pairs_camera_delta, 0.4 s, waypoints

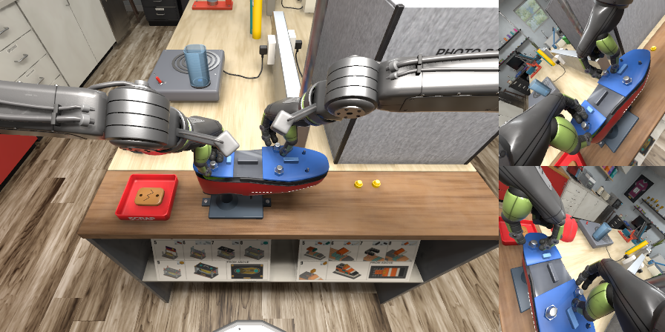R 61 -45 528, -2 62 79, -57 -65 50, 24, tips 15 28 124, 24 67 126, 6 66 125, -9 40 65, -21 39 59. L -77 -5 496, 2 63 78, -33 74 -59, 24, tips 15 -27 124, 24 -67 125, 7 -67 125, -10 -41 65, -21 -39 60. Base. Head 0 50. Camera 1388, 0 -64 -77

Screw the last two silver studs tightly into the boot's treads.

R: position x=+1 y=+0 z=+3 rotation rx=+0.2 ry=-19.8 rz=-23.9 grip=-1 thumb thumb_x=+0 thumb_y=+0 thumb_z=+0 index index_x=+0 index_y=+0 index_z=-1 middle middle_x=+0 middle_y=+0 middle_z=+0 ring ring_x=-1 ring_y=+0 ring_z=+1 little little_x=+0 little_y=+0 little_z=+0 | L: position x=+1 y=+1 z=+2 rotation rx=+0.1 ry=-21.1 rz=-24.1 grip=+1 thumb thumb_x=+0 thumb_y=+0 thumb_z=+0 index index_x=+0 index_y=+0 index_z=+0 middle middle_x=+0 middle_y=-1 middle_z=-1 ring ring_x=+0 ring_y=+1 ring_z=+0 little little_x=+0 little_y=+0 little_z=+0 | base forward=+0 left=+0 turn_left=+0.0
